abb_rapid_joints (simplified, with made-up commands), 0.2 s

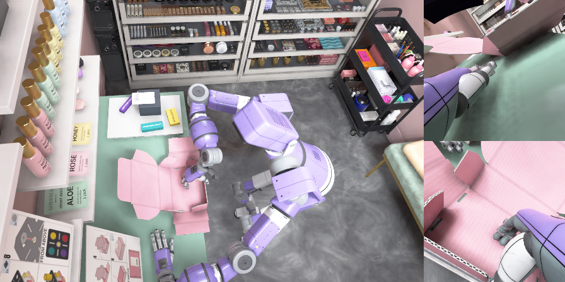R joints 127 27 -99 126 65 -85 104, 415 0 848, -24 6 -97, 97 -3 -24, 78, tips 15 0 125, 21 94 125, 4 92 125, -12 95 122. L joints 90 37 -36 39 106 -92 -92, 591 275 789, 1 -34 -94, -13 93 -34, 29, tips 55 -104 74, 27 -143 97, 5 -153 102, -17 -145 98. Torso joints 323. Base. Camera 566 588 2180, -17 -51 -84, -98 18 8
T_ROB_R: MoveAbsJ [126.8,27.2,-99.0,125.9,64.8,-84.6,104.4], v10, fine, tool0;
T_ROB_R: g_MoveTo 78.4;
T_ROB_R: Set_thumb [14.7,-0.5,124.8];
T_ROB_R: Set_index [20.8,94.1,124.9];
T_ROB_R: Set_middle [4.2,91.7,125.1];
T_ROB_R: Set_ring [-12.4,94.7,121.6];
T_ROB_L: MoveAbsJ [90.1,37.2,-36.1,38.7,106.2,-92.4,-91.7], v10, fine, tool0;
T_ROB_L: g_MoveTo 29.3;
T_ROB_L: Set_thumb [55.5,-103.9,74.0];
T_ROB_L: Set_index [26.7,-143.3,96.9];
T_ROB_L: Set_middle [4.6,-153.1,102.1];
T_ROB_L: Set_ring [-17.2,-145.1,97.7];
Set_torso [323.4];
Set_base [0.0,0.0,0.0];

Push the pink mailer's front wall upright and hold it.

T_ROB_R: MoveAbsJ [125.9,27.4,-99.4,124.9,65.1,-83.6,103.5], v20, fine, tool0;
T_ROB_R: g_MoveTo 85.6;
T_ROB_R: Set_thumb [14.8,1.6,125.1];
T_ROB_R: Set_index [20.9,94.7,125.0];
T_ROB_R: Set_middle [4.2,110.3,124.7];
T_ROB_R: Set_ring [-12.4,94.5,121.7];
T_ROB_L: MoveAbsJ [91.0,35.7,-36.5,36.9,105.6,-92.5,-92.7], v50, fine, tool0;
T_ROB_L: g_MoveTo 29.1;
T_ROB_L: Set_thumb [55.7,-103.8,74.0];
T_ROB_L: Set_index [27.0,-143.3,97.6];
T_ROB_L: Set_middle [4.6,-153.0,102.7];
T_ROB_L: Set_ring [-17.0,-144.7,97.0];
Set_base [0.0,-0.1,0.0];
